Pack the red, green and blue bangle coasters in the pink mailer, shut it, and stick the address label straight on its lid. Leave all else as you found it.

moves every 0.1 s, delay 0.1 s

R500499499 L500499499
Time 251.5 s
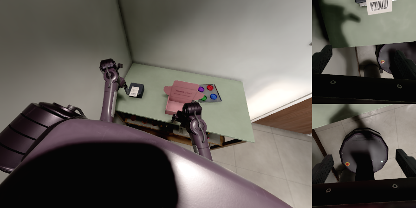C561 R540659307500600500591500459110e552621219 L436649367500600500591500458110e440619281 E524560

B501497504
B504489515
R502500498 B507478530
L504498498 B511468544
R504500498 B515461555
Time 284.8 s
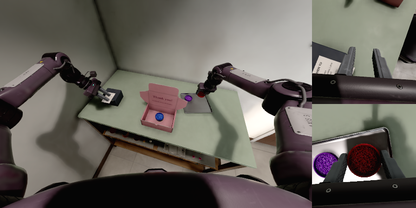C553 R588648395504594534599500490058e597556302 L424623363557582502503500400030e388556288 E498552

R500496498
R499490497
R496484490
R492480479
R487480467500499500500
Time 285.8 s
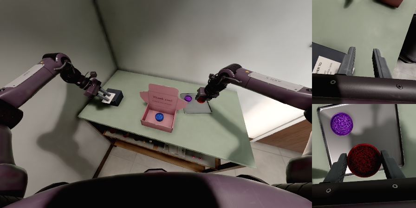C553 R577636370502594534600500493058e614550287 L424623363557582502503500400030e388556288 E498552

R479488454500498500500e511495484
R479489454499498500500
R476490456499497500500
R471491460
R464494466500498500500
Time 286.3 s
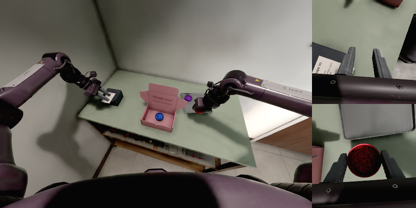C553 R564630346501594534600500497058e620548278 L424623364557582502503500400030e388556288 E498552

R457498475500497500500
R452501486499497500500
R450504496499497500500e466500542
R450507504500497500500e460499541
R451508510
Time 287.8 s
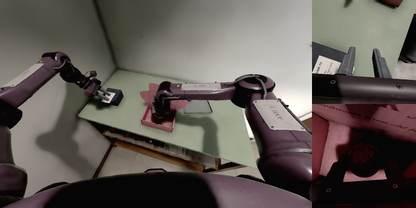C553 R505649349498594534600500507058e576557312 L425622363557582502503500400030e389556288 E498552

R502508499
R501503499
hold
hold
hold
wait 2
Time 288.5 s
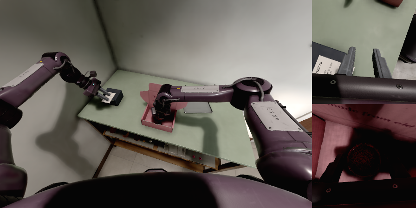C553 R506652350497594534600500507070e576560312 L425622363558582502503500400030e389556288 E498552

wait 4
R501494497
R501487495
R499478492
R498470490
R498466488e500482502
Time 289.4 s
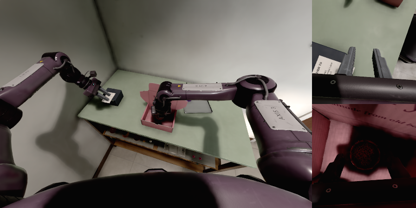C553 R505645347497594534600501507070e577558312 L425622363558582502503500400030e389556288 E498552

R498467489
R499475492
R500484495e498489501
R500493497e495491500
R501498498
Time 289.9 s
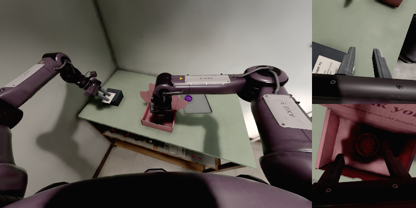C553 R504633343497594534600501507070e577550312 L425623363558582502503500400030e389556288 E498552

hold
hold
B500500499
B499502490
B498505475
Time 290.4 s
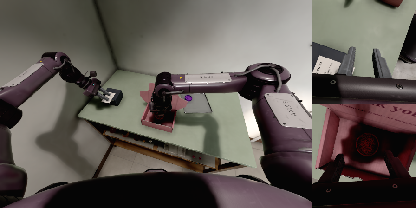C553 R504632343497594534600500507070e576548313 L425622363558582502503500400030e389555288 E498552

B497509458
B496512445
B496513438
B496513438
B496512443
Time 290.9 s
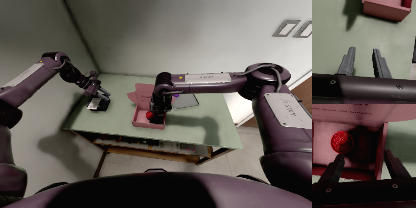C553 R504632343497594534600500507070e575548315 L425622363558582502503500400030e388556286 E498552

B496510452
B497506467
B499503485
hold
hold
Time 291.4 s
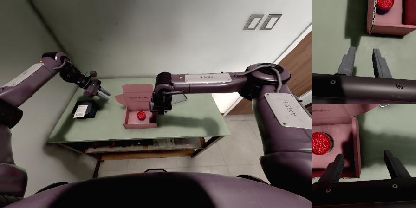C553 R504632343497594534600501507070e577548313 L425622364557582502503500400030e389555288 E498552

hold
hold
hold
R503498500501497502460 L502499495
R504496503503493503500 L502501493
R508494506506488506500 L502501493e498498498
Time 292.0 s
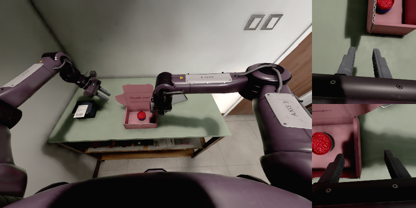C553 R504632343496594534600501509070e578548312 L425622363558582502503500400030e388556287 E498552

R510492508508482508500 L502500493499500500500e499496500
R512491508508479510500 Le501497502
R511491508509478511500e548504469 L502499497
R510490509509478511500
R509490508509478510500
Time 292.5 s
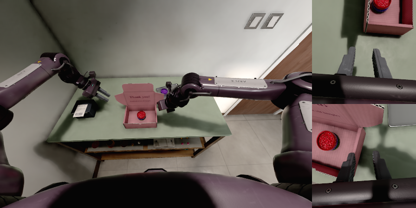C553 R509627348469586541590513541030e600549301 L425622361558582501503499400030e386553286 E498552

R508491508510477510500
R507491508510477511500
R508492507510477511500
R508492507510478511500
R508491507509478510500e503500496
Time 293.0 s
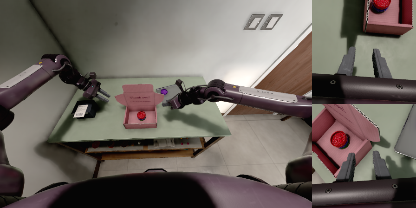C553 R513623353437570534561517577030e615552286 L425623361558582501503499400030e386554286 E498552

R508490509509477510500 Le504502503
R509489513510477511500
R509491514509478511500
R507491514509479510500
R504493512508481509500
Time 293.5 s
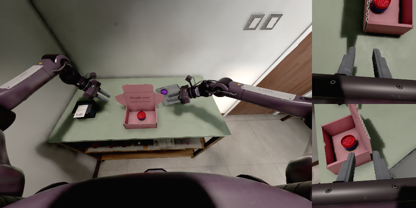C553 R518618360415550513521509597030e614554287 L425623361557582501503499400030e386554286 E498552

R502495509506485507500
R500497504504491504500
R500498501502496502500
hold
hold
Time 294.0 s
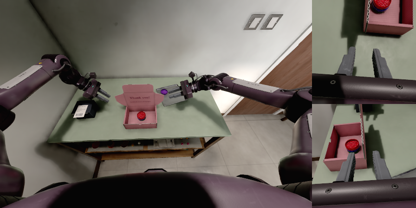C553 R519616364408540497496500600030e608555294 L425623361558582501503499400030e386554285 E498552

hold
hold
hold
R500500499 L500499499
R499500499
hold
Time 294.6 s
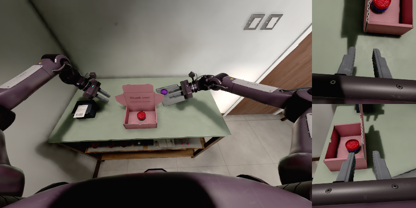C553 R519617364408540497497501600030e607555294 L424623361558582501503499400030e386554286 E498552

hold
hold
R497501498 L505500498
R491503498 L511501498
R485505498 L517503498e502499503
R481507497e489506508 L522504499e503497503
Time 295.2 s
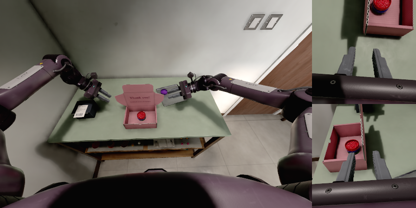C553 R517617364408540497497500600030e606556295 L427623361558582501503499400030e386555286 E498552

R479508497e488504509 L524504499501499500500e502498502
R480507498 L522505499
R484507498 L517504498500500500500
R489504498 L513502499
hold
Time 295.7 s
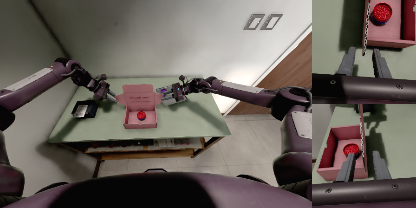C553 R506621364408540496496501600030e602558298 L438626361557582502504500400030e386554286 E498552

R500500499 L503499499
hold
R500499499500500500477 L500499498500500500470
hold
hold
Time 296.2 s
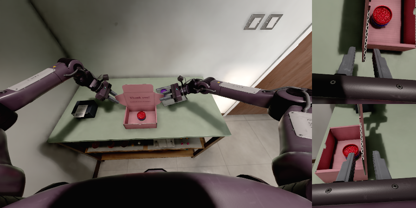C553 R505622364408540497497501600030e601559299 L440626361557582502504499400030e387555286 E498552

hold
L501499499
hold
hold
hold
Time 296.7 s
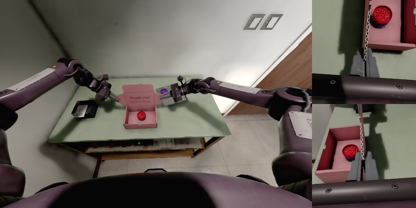C553 R505622364408540497497501600004e601559299 L439626361557582502504499400002e387555286 E498552

hold
hold
hold
R501499498
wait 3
R501499498501502499500 L501499497501498500500
R501499496502506499500 L501500496501495500500
R500499494502510500500 L501500493502490500500
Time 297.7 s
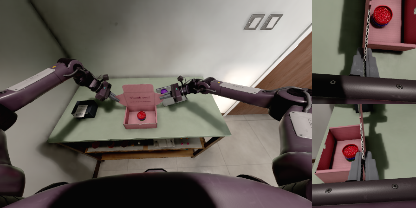C553 R505622363409541498498500600004e602559298 L440626361557582503505500400002e386555285 E498552

R500499492502514500500 L501500491502486500500
R499499492502517499497 L501500491502483500500
R499499493502518500500 L502500492502483500500
R499500493502518500500 L503500492502483500500
R498500493502518500509 L503500492502482500500
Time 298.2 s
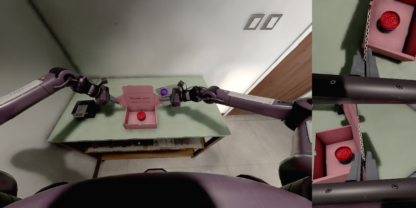C553 R505622360412541524525496597005e611561289 L440626358555581521531504405002e377558273 E498552

R498500492502518500500 L504500492502482499500
R498500492502518500500 L504501492502483499500
R497500493502518501500e500507497 L504501492502483500500
R496500494502518501500 L505501492502483499500
R496500494502518501500 L505501493503483499500
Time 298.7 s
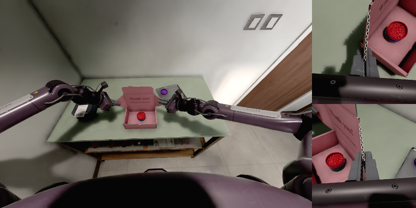C552 R504623357426540554556494582005e615565283 L442627354545579541561506421002e372559262 E498552

R496500494502518501500 L506501493503483499500
R495500494502518502500 L506501493502483499500
R495500494502518502500 L507502493502483498500
R495500495502517502500e480522512 L507502494503483498500
R494500495502518502500e474524515 L507502494503483498500
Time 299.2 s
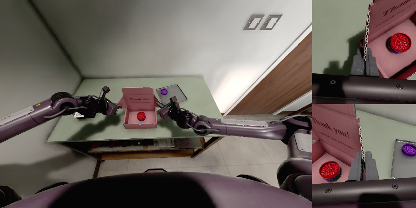C552 R502623354448536577581493558005e611574284 L444628351531576558584507446002e371559257 E498552

R494500496502518502500 L507502495503484498500
R494501496502518502500 L507502495503484498500
R494501495502516502500 L506501496503485498500
R495501496502514503500 L506501496503487498500e506507511
R494500496503513503500e456530503 L506501497503488498500e506507512
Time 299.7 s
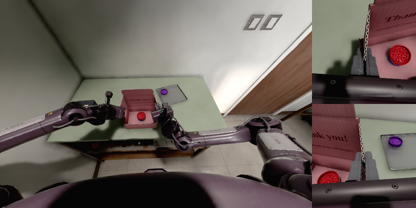C552 R499624352474533591596496529004e594588292 L448628348514571569597505476002e373563260 E498552

R493500496503513502500e459547479 L506502497503488497500
R495500496502512502500e464557455 L506502497504489497500
R498501495502511502500e467550447 L506502496504491498500
R499501495503509502500e471534457 L507502496505493498500
R499501496503507501500e476521468 L505503497506494498500
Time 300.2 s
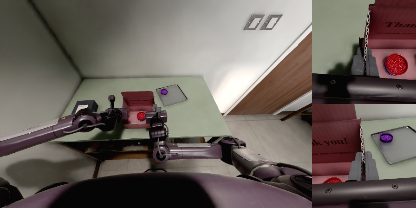C552 R497625350494530595600500506004e574611278 L450629347501566576600502498002e375567264 E498552

R499502497502506501500e480514476 L505503497507495498500
R499502496502505502500e483510481 L504503496506496499500
R500502496e490507485 L503503496506498499500
R500502495502501501500e495505489 L501504497506499500500
R500502495e497504490 L502504497506500500500
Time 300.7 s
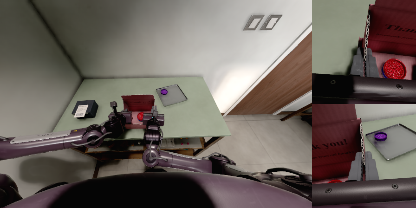C552 R497627348503527596600503496004e565619264 L452631346495557582600498507002e378568269 E498552

R500503496501500501500e498503490 L501504497506500501500
R500503496501500501500e498502491 L501505497507500501500
R501504495502500501500e499503490 L501505496508500501500
R501505494e501502491 L501506496510500501500e519520515
R501506494502499500500e503501492 L503507496511501501500e513533496
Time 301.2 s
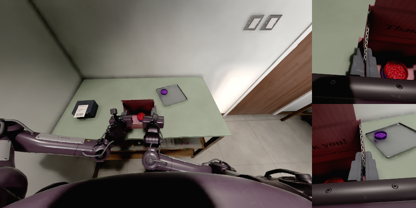C552 R496629346503525597600505495004e564621259 L452634344494545589600497508002e386571280 E498552

R501506494502498500500e506501492 L502507495512501501500e504542475
R502508493502497499500e508501491 L500508495513502502500e501539467
R502508494502497499500e508501490 L499508495513503503500e502531469
R502506496502498499500e505501491 L499506497510502503500e502521478
R501503497501498499500e503501493 L499503498506501503500e501512486
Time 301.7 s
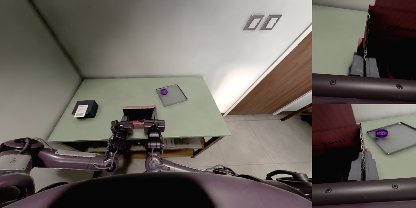C552 R497633343500522598600504499004e567621253 L452638343496524597600498505002e390590270 E498552

R502502498500497498500e505500494 L499501499503503503500
R502500499500496497500e507499495 L499500500501503504500e495498493
hold
hold
hold
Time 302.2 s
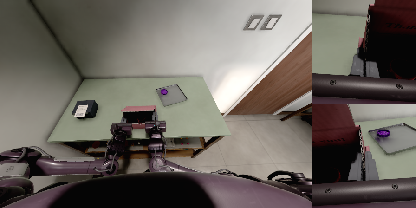C552 R497634343496521598600500504004e569621250 L451639342498519598600502501002e388592265 E498552

R501499499500500500516
hold
hold
hold
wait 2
R501499497
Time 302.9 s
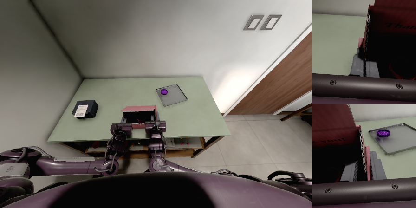C552 R497634343496521598600500504020e569621250 L451639342498518598600503501002e389592265 E498552

R501498492e498502489
R501497484e497503477
R502494475e497502468
R506492471500498498500e507498471
R516492476500492494500e532492486
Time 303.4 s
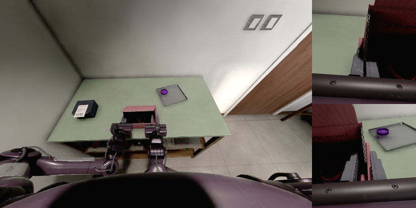C552 R498632335495521598600500505020e569622241 L451639342498518598600503501002e389592265 E498552

R524492485499486491528e554484500 L501499499
R527490495497482488500e566474511
R523485503497480486500
R513478510498478485500
R505474514497478485500
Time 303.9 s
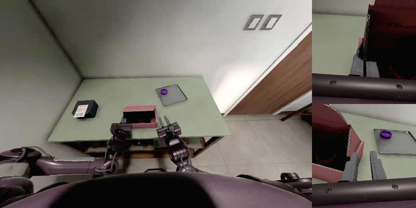C552 R509626331472529592592480535021e596611242 L451639343498519598600503501002e388592265 E498552

R500473516497480486500
R498473516498481487500e534451535
R498475515498482487500e527449537
R497478514497483488500e517455536
R493480512497482487500e504468536
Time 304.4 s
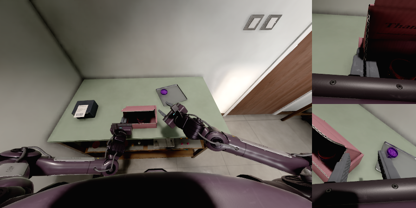C552 R508612340450543575565460565048e617586259 L451639342498519598600503501002e388592265 E498552

R488481511496480486500e492483539
R479485508496479485500e479495546
R470490503496478484500
R463495497496478484500
R462499493496479485500
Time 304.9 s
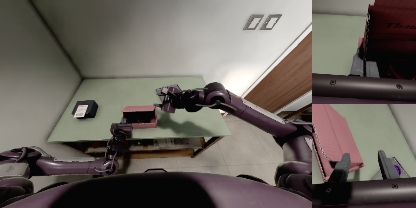C552 R497604344440562551523453585048e611577282 L451639342498519598600503501002e388592265 E498552

R469504489497484488500
R479508485498490492500
R490512483
R497515483499498499500
R500520485496499500500
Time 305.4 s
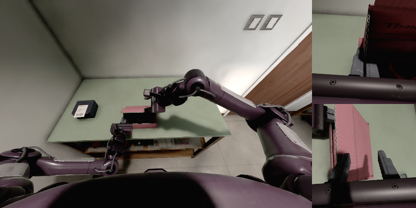C552 R485608338441573535497455589048e596577297 L451639342498518598600503501002e389592265 E498552

R501524490493500500500
R500526497490500499500
R500527502488500499500
R500524506488500500500
R500520509489500500500e493497507
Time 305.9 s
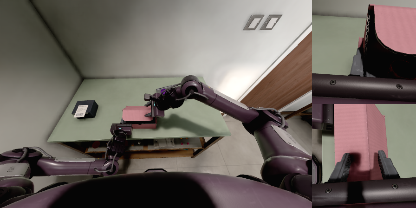C552 R485619336442578523497470595048e594581297 L451639342498517599600502501002e389593265 E498552

R501516510492500499500e493494508
R501512510495501499493
R501507507
hold
R501502501500500500500 L501499498
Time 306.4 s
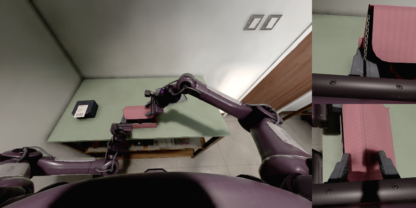C552 R485625340442580514496481598045e591580299 L451639342497518598600503502002e389593265 E498552

L501499498500501500500
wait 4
R502502499500500500494
hold
L501499499
hold
R501503498
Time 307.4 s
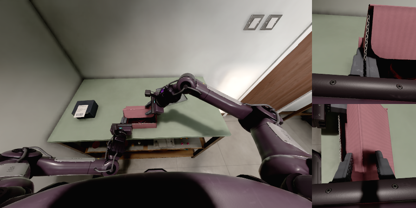C552 R485625341442580514496480598038e591580299 L451639342498518598600503501002e389593265 E498552

hold
hold
hold
hold
R501499499500500500500 L500499499500500500500
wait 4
L501499499500500500511
hold
hold
hold
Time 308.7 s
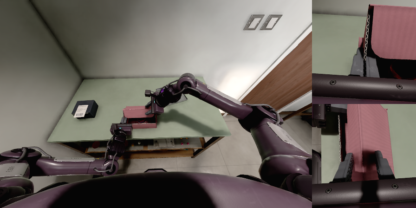C552 R485625341442580514496480598037e591579299 L451639342498518598600503501003e388592265 E498552

R500500499
L501500495
L500499491
L501499483e498506485
L501499475e498510475
